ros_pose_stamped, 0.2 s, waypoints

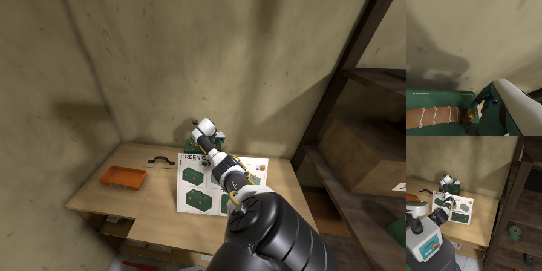R 408 -716 946, 1 0 -100, -12 -99 0, 14, tips 15 26 124, 15 68 126, 6 43 74, -10 40 64, -21 39 59. Base. Head -54 37. Camera 43 -77 1568, 46 -65 -60, -81 -58 0
pose: {position: {x: 0.4078, y: -0.7159, z: 0.9464}, orientation: {x: -0.998, y: 0.058, z: -0.003, w: 0.001}}
gripper: {position: 0.0142}
thumb: {thumb_x: 0.0148, thumb_y: 0.0264, thumb_z: 0.1244}
index: {index_x: 0.0150, index_y: 0.0680, index_z: 0.1257}
middle: {middle_x: 0.0063, middle_y: 0.0432, middle_z: 0.0736}
ring: {ring_x: -0.0096, ring_y: 0.0403, ring_z: 0.0644}
little: {little_x: -0.0215, little_y: 0.0392, little_z: 0.0590}
base: {forward: 0.0000, left: 0.0000, turn_left: 0.000}
head: {pan: -0.951, tilt: 0.641}

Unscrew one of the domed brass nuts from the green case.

pose: {position: {x: 0.4076, y: -0.7155, z: 0.9448}, orientation: {x: -0.986, y: 0.166, z: 0.003, w: 0.002}}
gripper: {position: 0.0137}
thumb: {thumb_x: 0.0148, thumb_y: 0.0265, thumb_z: 0.1244}
index: {index_x: 0.0148, index_y: 0.0682, index_z: 0.1257}
middle: {middle_x: 0.0067, middle_y: 0.0433, middle_z: 0.0735}
ring: {ring_x: -0.0095, ring_y: 0.0403, ring_z: 0.0654}
little: {little_x: -0.0213, little_y: 0.0392, little_z: 0.0591}
